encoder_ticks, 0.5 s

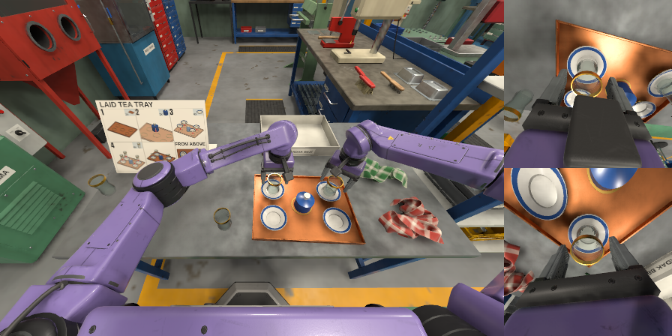R joints 126 59 46 107 78 88 -130, 487 -304 885, 0 0 -100, 61 80 0, 76. L joints 81 1 101 72 -61 -120 112, 497 -84 886, 0 0 -100, 0 -100 0, 76. Torso joints 680. Base. Head 0 50. Camera 128 0 1392, 64 0 -77, 0 -100 0
3487,2721,2570,3264,2940,3051,570,76,2972,2054,3196,2873,1359,678,3317,76,680,0,0,2048,2050,2617

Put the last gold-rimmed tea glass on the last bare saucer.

3549,2692,2600,3288,2968,3125,582,76,3026,2168,3221,2974,1471,604,3355,76,681,0,0,2048,2050,2616
